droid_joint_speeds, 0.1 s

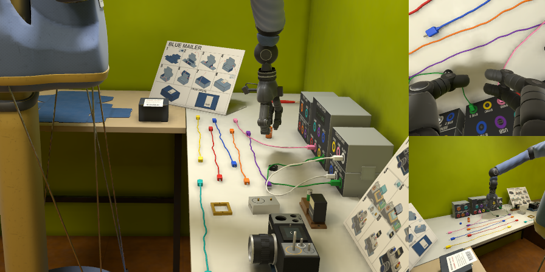R joints 100 42 -120 115 -64 -10 105, 692 -228 100, 11 0 -99, 57 82 6, 26, tips 0 -25 159, 15 23 160, -15 24 160. Torso joints 798. Base. Camera 89 -1874 640, 21 93 -31, 98 -22 3

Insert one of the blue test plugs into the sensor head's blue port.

[-0.04, 0.08, 0.05, 0.31, -0.29, -0.13, 1.33, 0.83, 0.000, 0.000, 0.000, 0.000, 0.000, 0.000, 0.000, 0.000, 0.000, 0.002, 0.000, 0.000, 0.00]
